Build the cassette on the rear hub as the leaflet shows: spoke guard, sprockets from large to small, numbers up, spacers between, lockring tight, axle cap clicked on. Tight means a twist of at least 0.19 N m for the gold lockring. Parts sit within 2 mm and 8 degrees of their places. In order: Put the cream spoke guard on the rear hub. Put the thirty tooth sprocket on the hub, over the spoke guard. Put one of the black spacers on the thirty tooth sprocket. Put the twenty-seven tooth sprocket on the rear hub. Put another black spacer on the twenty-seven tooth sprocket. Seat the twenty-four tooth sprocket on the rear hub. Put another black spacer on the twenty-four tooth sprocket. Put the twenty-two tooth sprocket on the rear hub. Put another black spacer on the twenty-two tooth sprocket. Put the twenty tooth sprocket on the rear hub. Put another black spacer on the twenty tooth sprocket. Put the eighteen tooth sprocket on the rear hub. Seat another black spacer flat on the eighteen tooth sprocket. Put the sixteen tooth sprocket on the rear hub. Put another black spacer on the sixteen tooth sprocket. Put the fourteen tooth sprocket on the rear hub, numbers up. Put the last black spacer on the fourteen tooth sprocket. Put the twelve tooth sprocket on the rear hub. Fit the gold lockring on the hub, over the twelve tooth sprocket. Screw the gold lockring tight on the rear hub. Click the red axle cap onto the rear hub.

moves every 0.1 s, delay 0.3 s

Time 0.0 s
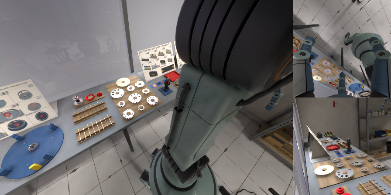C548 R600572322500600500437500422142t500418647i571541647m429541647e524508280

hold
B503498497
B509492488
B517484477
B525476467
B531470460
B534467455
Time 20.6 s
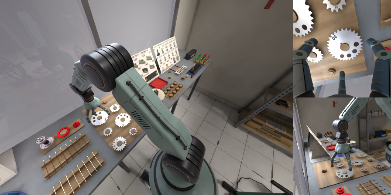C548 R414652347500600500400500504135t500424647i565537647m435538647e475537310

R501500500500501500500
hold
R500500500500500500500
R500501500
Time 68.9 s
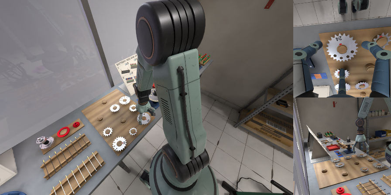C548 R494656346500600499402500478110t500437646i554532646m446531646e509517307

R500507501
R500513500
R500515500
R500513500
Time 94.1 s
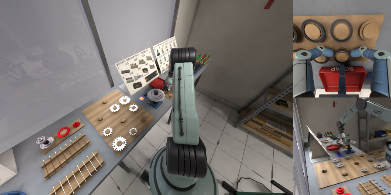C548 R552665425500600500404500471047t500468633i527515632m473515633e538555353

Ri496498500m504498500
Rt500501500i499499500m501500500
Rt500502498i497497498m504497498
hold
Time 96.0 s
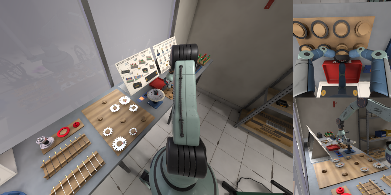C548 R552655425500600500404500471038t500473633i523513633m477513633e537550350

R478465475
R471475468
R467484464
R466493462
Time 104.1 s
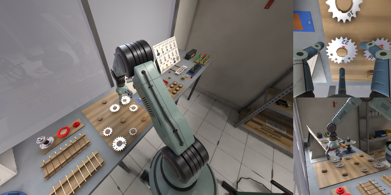C548 R453660389500600500405500469102t500441647i551529646m449529646e490543332

hold
hold
Rt500506500i495497500m505497500
hold
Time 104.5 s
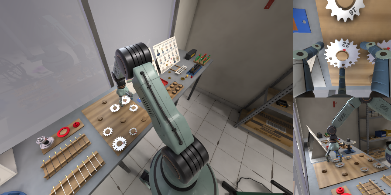C548 R453664389500600500405500469102t500441647i551529646m449529646e489545333

Ri495497500
Ri495497501m505497501
Ri495497500m505497500
Rt500496500i499500500m501500500
Rt500501500i495498500m504498500
Rt500501500
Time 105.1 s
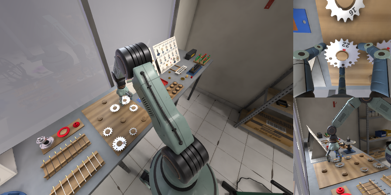C548 R453664389500600500405500469090t500446647i546526646m454526647e489545333

Rt500503500i494497500m506497500
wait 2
R500499500
R499498500t500502500
R499497500
hold
R500497500
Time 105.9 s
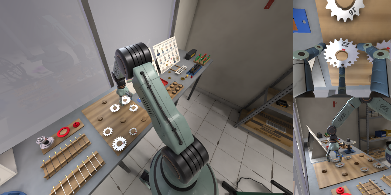C548 R453664389500600500405500469089t500446647i545525647m455526647e489545333

R500497500
hold
R500499500
hold
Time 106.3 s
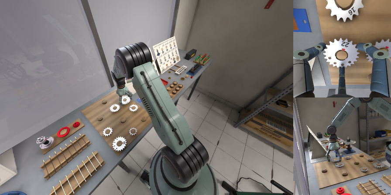C548 R453663389500600500405500469089t500446647i545525647m455525647e489544333

hold
R500489499
R502477499
R507464500500499500500
R513455500500497500500
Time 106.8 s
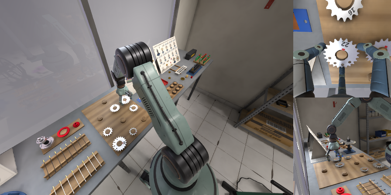C548 R453662389500600500405500469089t500446647i545525647m455525647e489544333

R517451499500496500500
R521452499499495499500
R528457499499495499500
R535463499500495500500
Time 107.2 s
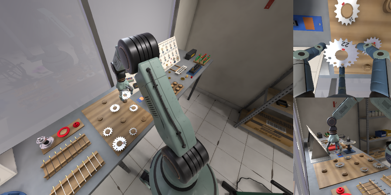C548 R457645389499600500406499467089t500446647i545525647m455525647e494536327

R543472498500494500500
R549480498499494499500
R551488498499494499500
R552494498500494500500
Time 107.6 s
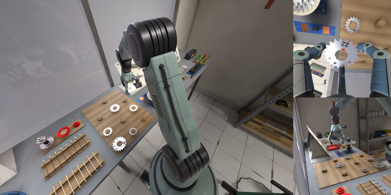C548 R470627389499600500409499459089t500446647i545525647m455525647e503526320

R553497498500495500500
R552499498500495499500
R552502498500495499500
R548505498500496499500
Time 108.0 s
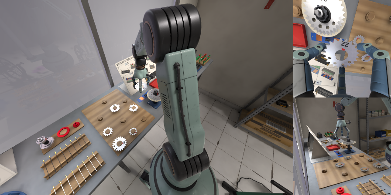C548 R495623388499600500413499450089t500445647i545525647m455525647e514519313

R536511498
R522518499
R510522500
R503520500
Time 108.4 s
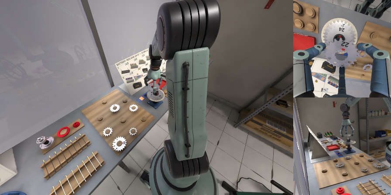C548 R514624387499600500416499446089t500445647i545525647m455525647e519517312

R500512500
hold
hold
hold
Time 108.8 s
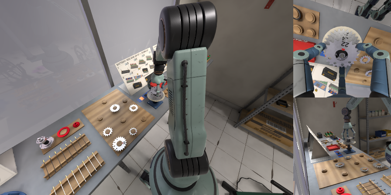C548 R518633387499600500416499446089t500445647i545525647m455525647e521519316

R499500499500499500500
R498501499
R498502499
R499503499
R500504500
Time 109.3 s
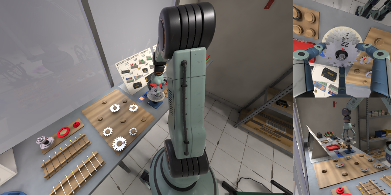C548 R518633387500600500416500445089t500445647i545525647m455525647e520519316

R500505500
R500505500
R500505500
R500505500
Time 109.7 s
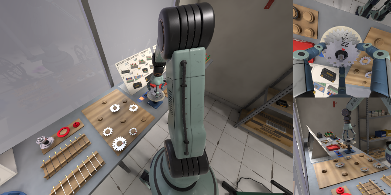C548 R517634386500600500417500445089t500445647i545525647m455525647e520519317

R500505500
R500504500t500503500m504497500
R500504500
R500504500
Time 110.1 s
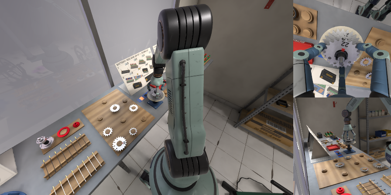C548 R517637386500600500417500445089t500445647i545525647m455525647e520520318

hold
hold
hold
Rt500501500i498499500m502499500
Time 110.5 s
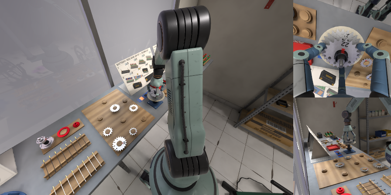C548 R517639386500600500417500445089t500445647i544525647m455525647e520521319

Rt500499500i500500501m501500500
Rt500498500i502501500m498501500
Rt500496500i504502500m496502500
Rm496502500
Rt500498500i504503500m496503500
hold
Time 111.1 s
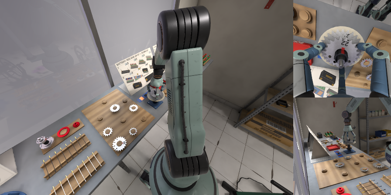C548 R517639386500600500417500445091t500444647i546526647m454525647e520521319

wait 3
R500497500
R500492500
R500483500
R500471500
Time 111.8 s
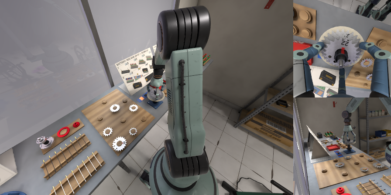C548 R517639386500600500417500445100t500441647i550529647m450528647e520521319

R500467500
R500473500
R500483500
R500493500
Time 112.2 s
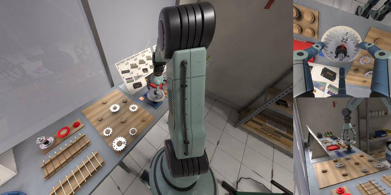C548 R517631386500600500416500445100t500441647i550529647m450528647e520518315

hold
hold
R508500505500502500500t500508500i496498500m505498500
R518500511500505500500t500514500i490495500m510495500
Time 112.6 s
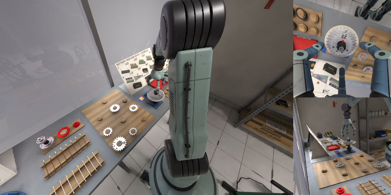C548 R517623386500600500417500445100t500441647i550529647m450528647e521516311

R525501515500510500500i490495500
R528501518500515500500i490494498m510494498
R527500518500518500500t500509494i490494492m510494492
R527500516500518500500t500511489i490494489m510494489
